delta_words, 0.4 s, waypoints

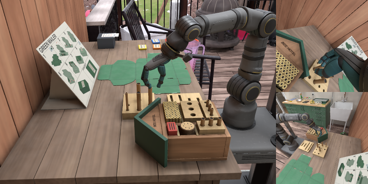R 42 400 762, 0 100 3, -100 0 -1, 18, tips 13 24 105, 18 54 105, 3 55 106. Base. Camera 1400, -2 49 87, 100 3 0

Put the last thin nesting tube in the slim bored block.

R left 91 down 26 away 37 tipnear 1 open 1t500500500i500500500m500500500
